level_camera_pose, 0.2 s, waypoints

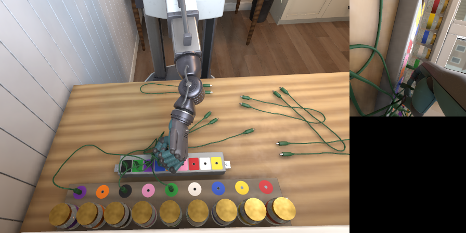R -77 526 194, -80 46 -39, 43 0 -90, 0, tips 16 37 105, 19 56 103, 7 32 70, -8 29 64, -17 31 57. Base. Camera 582, -4 83 56, 100 5 0
R481632298420546461543500410000t500500500i500500500m500500500r500500500l500500500 B500500500

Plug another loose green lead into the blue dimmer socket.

R481634299420546462543500410000t506528475i507476477m500500501r499500499l500500501
